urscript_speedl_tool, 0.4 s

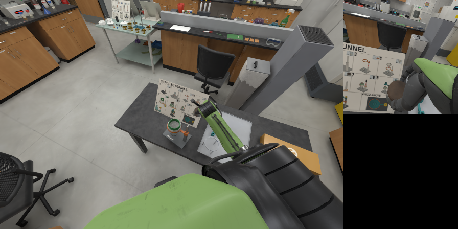R 186 621 461, -24 94 23, 69 0 73, 33, tips 15 13 124, 16 77 126, 6 45 63, -10 42 57. Base. Camera 877, 0 83 56, 100 0 0

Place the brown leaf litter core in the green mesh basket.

speedl(in_tool([0.100, -0.184, 0.048, 0.25, 0.02, -0.67]), a=5)
rq_move(208)
set_thumb([0.003, 0.000, 0.000])
set_index([0.000, 0.000, 0.000])
set_middle([0.000, 0.000, 0.000])
set_ring([0.000, 0.002, -0.002])
set_base([0.000, 0.000, 0.000])
